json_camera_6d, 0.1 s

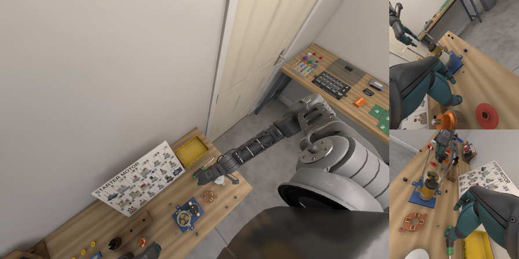R 61 277 813, 0 43 90, -93 33 -15, 36, tips 15 12 125, 15 81 126, 6 44 74, -10 40 66. L -202 595 740, -6 33 94, -84 50 -23, 20, tips 15 -23 125, 16 -71 126, 7 -44 74, -10 -40 66. Base. Camera 1026, 0 -43 -90
{"right": {"position": [0.061, 0.277, 0.813], "rotation": [0.362, 0.842, -0.401, -0.932, 0.327, -0.154], "gripper": 0.036, "thumb": [0.015, 0.012, 0.125], "index": [0.015, 0.081, 0.126], "middle": [0.006, 0.044, 0.074], "ring": [-0.010, 0.040, 0.066]}, "left": {"position": [-0.202, 0.595, 0.740], "rotation": [0.543, 0.804, -0.241, -0.837, 0.497, -0.228], "gripper": 0.020, "thumb": [0.015, -0.023, 0.125], "index": [0.016, -0.071, 0.126], "middle": [0.007, -0.044, 0.074], "ring": [-0.010, -0.040, 0.066]}, "base": [0.000, 0.000, 0.000]}

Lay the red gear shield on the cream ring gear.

{"right": {"position": [0.061, 0.277, 0.813], "rotation": [0.362, 0.842, -0.401, -0.932, 0.327, -0.153], "gripper": 0.035, "thumb": [0.015, 0.011, 0.125], "index": [0.015, 0.081, 0.126], "middle": [0.007, 0.044, 0.074], "ring": [-0.010, 0.040, 0.066]}, "left": {"position": [-0.228, 0.628, 0.753], "rotation": [0.593, 0.773, -0.226, -0.802, 0.542, -0.250], "gripper": 0.019, "thumb": [0.015, -0.023, 0.125], "index": [0.015, -0.071, 0.125], "middle": [0.007, -0.044, 0.074], "ring": [-0.010, -0.040, 0.067]}, "base": [0.000, 0.000, 0.000]}
